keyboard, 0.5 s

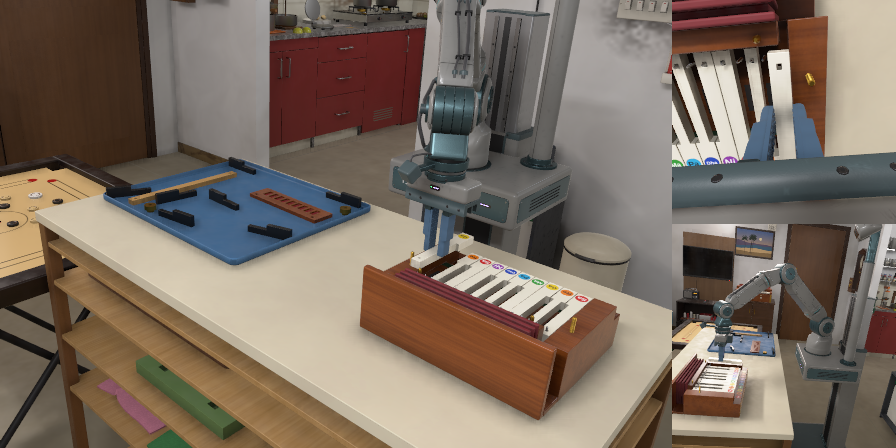R 184 430 931, 0 100 0, -73 0 68, 16. Base. Camera 551, 2 39 92, 100 -4 0

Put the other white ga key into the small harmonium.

> a1 f13 s1 x16
